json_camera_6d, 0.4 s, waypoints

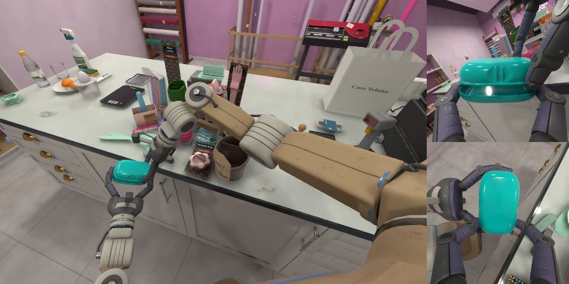R -219 93 589, -57 66 49, -17 -67 72, 59, tips 0 -38 145, 0 37 146. L -268 101 600, -14 -74 66, 91 17 38, 101, tips 0 59 146, 0 -58 147. Camera 571, 0 -72 -69
{"right": {"position": [-0.219, 0.093, 0.589], "rotation": [-0.805, -0.324, -0.497, -0.171, -0.675, 0.718], "gripper": 0.059, "thumb": [0.000, -0.038, 0.145], "index": [0.000, 0.037, 0.146]}, "left": {"position": [-0.268, 0.101, 0.600], "rotation": [0.392, -0.655, -0.646, 0.909, 0.167, 0.381], "gripper": 0.101, "thumb": [0.000, 0.059, 0.146], "index": [0.000, -0.058, 0.147]}}

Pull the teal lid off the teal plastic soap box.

{"right": {"position": [-0.215, 0.090, 0.587], "rotation": [-0.805, -0.323, -0.498, -0.173, -0.675, 0.717], "gripper": 0.044, "thumb": [0.000, 0.002, 0.131], "index": [0.000, -0.019, 0.118]}, "left": {"position": [-0.268, 0.101, 0.599], "rotation": [0.392, -0.654, -0.646, 0.909, 0.168, 0.382], "gripper": 0.086, "thumb": [0.000, 0.025, 0.145], "index": [0.000, -0.004, 0.138]}}
